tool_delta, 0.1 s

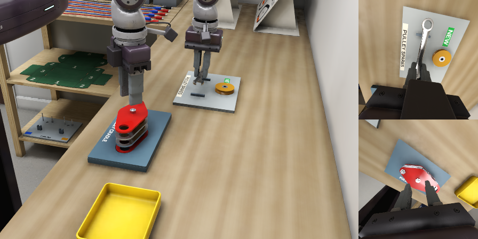R -91 397 755, -1 100 0, 52 1 -85, 36. L 80 448 1004, -1 100 0, 97 1 -22, 13. Base. Camera 517, 2 52 86, 100 -4 0

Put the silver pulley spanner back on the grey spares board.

R499500500 L498500499500500500487 B500500500
